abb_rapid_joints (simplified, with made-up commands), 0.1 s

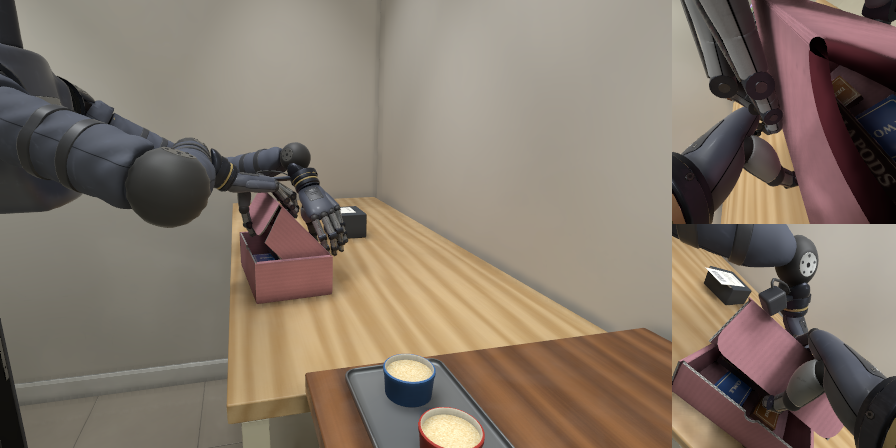R joints 69 30 -88 123 14 -80 80, 506 -5 136, 33 9 -94, 90 26 34, 83, tips 18 -1 124, 23 102 126, 3 93 124, -12 89 122, -27 91 109. L joints 56 15 -52 73 67 -67 -46, 618 0 68, 21 2 -98, -13 99 -1, 80, tips 15 1 124, 21 -94 125, 4 -94 125, -13 -95 122, -27 -94 107. Torso joints 719. Base. Camera 404 -914 357, 25 94 -25, 97 -26 0
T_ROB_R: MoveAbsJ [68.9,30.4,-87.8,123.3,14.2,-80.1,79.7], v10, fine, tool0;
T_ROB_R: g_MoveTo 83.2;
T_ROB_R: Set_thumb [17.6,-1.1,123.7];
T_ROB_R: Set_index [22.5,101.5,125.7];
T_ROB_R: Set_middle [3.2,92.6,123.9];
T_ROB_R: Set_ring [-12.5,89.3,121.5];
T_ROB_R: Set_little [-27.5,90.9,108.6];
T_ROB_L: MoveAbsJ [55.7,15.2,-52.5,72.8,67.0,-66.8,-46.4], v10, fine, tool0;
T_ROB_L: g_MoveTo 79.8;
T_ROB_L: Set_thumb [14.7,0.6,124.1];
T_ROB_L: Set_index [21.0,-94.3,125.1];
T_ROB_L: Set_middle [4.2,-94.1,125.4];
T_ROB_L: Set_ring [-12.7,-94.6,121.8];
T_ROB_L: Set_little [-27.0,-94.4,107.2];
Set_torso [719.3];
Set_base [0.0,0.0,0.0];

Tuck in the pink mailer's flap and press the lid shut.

T_ROB_R: MoveAbsJ [68.3,30.6,-90.2,124.3,9.4,-80.3,81.8], v100, fine, tool0;
T_ROB_R: g_MoveTo 66.7;
T_ROB_R: Set_thumb [15.0,3.3,123.7];
T_ROB_R: Set_index [22.7,103.9,124.8];
T_ROB_R: Set_middle [3.8,79.6,124.3];
T_ROB_R: Set_ring [-12.8,83.6,122.2];
T_ROB_R: Set_little [-27.4,90.9,108.7];
T_ROB_L: MoveAbsJ [55.8,15.1,-52.5,72.8,67.0,-66.9,-46.4], v10, fine, tool0;
T_ROB_L: g_MoveTo 80.8;
T_ROB_L: Set_thumb [15.4,0.9,124.0];
T_ROB_L: Set_index [21.0,-94.5,125.0];
T_ROB_L: Set_middle [4.2,-94.5,125.4];
T_ROB_L: Set_ring [-12.6,-95.3,121.7];
T_ROB_L: Set_little [-27.3,-96.0,107.0];
Set_torso [718.2];
Set_base [0.1,0.0,0.0];
